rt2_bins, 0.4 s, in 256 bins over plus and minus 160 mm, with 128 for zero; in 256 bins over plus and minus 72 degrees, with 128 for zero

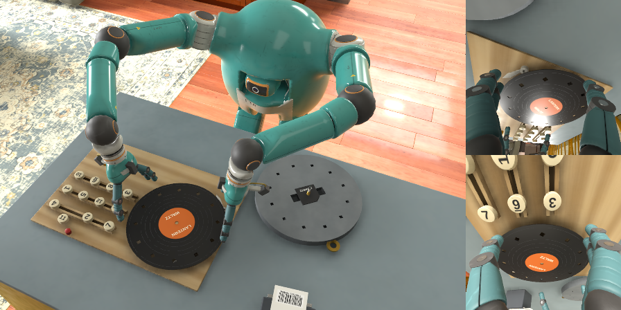R 644 -234 64, 4 20 -98, -99 13 -1, 126, tips 0 -75 145, 12 74 147, -12 74 146. L 627 17 69, 6 -20 -98, 97 23 1, 126, tips 0 75 145, 12 -74 147, -12 -74 147. Base. Camera 1198 208 986, -63 -19 -75, -29 96 0

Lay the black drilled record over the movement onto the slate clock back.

0 129 126 119 128 128 128 0 128 128 128 128 128 128 128 128 128 130 129 118 128 129 129 0 128 128 128 128 128 128 128 128 128 128 128 128
